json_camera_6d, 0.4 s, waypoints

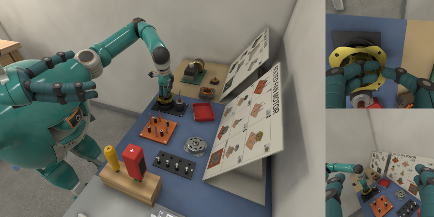R -185 -80 375, 82 -35 46, 56 63 -53, 126, tips 0 -75 146, 12 74 147, -12 74 147. L 29 -77 892, 16 60 79, 41 -76 50, 4, tips 0 12 130, 12 -9 132, -12 -11 131. Base. Camera 1387, -6 -75 -66
{"right": {"position": [-0.185, -0.080, 0.375], "rotation": [0.104, -0.694, -0.712, 0.564, 0.631, -0.533], "gripper": 0.126, "thumb": [0.000, -0.075, 0.146], "index": [0.012, 0.074, 0.147], "middle": [-0.012, 0.074, 0.147]}, "left": {"position": [0.029, -0.077, 0.892], "rotation": [-0.898, -0.247, 0.363, 0.411, -0.765, 0.496], "gripper": 0.004, "thumb": [0.000, 0.012, 0.130], "index": [0.012, -0.009, 0.132], "middle": [-0.012, -0.011, 0.131]}, "base": [0.000, 0.000, 0.000]}

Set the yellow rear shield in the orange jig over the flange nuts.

{"right": {"position": [-0.185, -0.080, 0.375], "rotation": [0.104, -0.694, -0.713, 0.564, 0.631, -0.533], "gripper": 0.126, "thumb": [0.000, -0.075, 0.146], "index": [0.012, 0.074, 0.147], "middle": [-0.012, 0.074, 0.147]}, "left": {"position": [0.024, -0.097, 0.863], "rotation": [-0.898, -0.247, 0.363, 0.411, -0.764, 0.497], "gripper": 0.000, "thumb": [0.000, -0.005, 0.116], "index": [0.012, 0.009, 0.120], "middle": [-0.012, 0.005, 0.120]}, "base": [0.000, 0.000, 0.000]}
